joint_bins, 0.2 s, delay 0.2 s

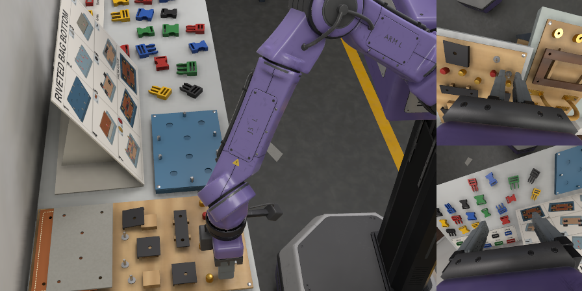R joints 141 12 12 71 7 -86 32, 597 -265 1104, 0 0 -100, 0 100 0, 94. L joints 130 -2 -28 103 50 -44 -35, 464 410 889, 0 0 -100, -8 100 0, 20. Torso joints 770. Base. Camera 510 1043 1848, -3 -70 -71, -100 4 1

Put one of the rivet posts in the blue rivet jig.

128 128 128 128 128 128 128 255 127 128 129 128 128 131 126 54 128 128 128 128
